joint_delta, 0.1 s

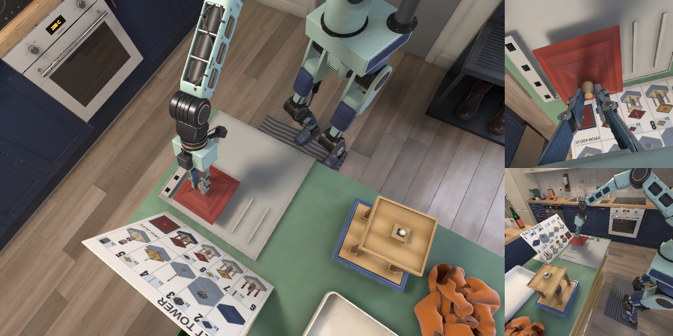R joints 8 50 28 74 -27 41 7, 720 126 131, 34 11 -94, -32 95 0, 21. Torso joints 405. Base. Camera 679 473 879, -13 -35 -93, -78 62 -13

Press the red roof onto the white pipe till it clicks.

R490461525510495540527479 T501
